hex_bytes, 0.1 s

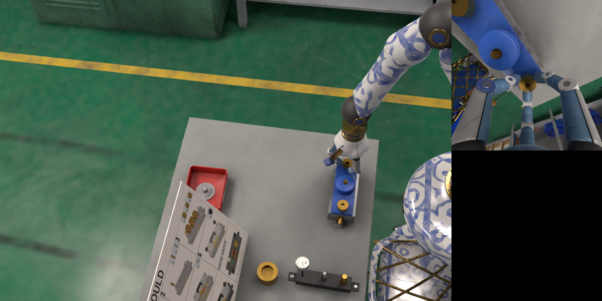R 212 1487 853, 1 100 0, -23 1 97, 23, tips 0 -20 146, 21 10 146, -14 9 146. Base. Camera 1558, -7 85 52, 100 9 0

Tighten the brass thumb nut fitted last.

80080080080780892BF03800800800800800800800800800800800800
